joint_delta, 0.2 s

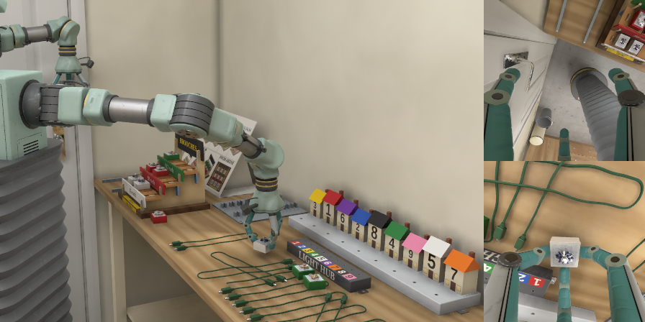R joints 78 101 -111 77 -98 67 101, 208 -726 36, 3 -2 -100, 83 55 1, 40, tips 0 -31 146, 25 18 146, -19 11 143. L joints 111 7 -102 50 -108 118 -89, 614 69 340, 0 0 -100, 0 -100 0, 142, tips 0 82 147, 71 -41 147, -71 -41 147. Torso joints 444. Base. Camera -1396 -1044 666, 94 23 -24, 24 -97 1

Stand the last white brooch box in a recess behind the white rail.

R488511550580441533469486t500506498i494492497m500500500 L500500500499500500499500 B500500500
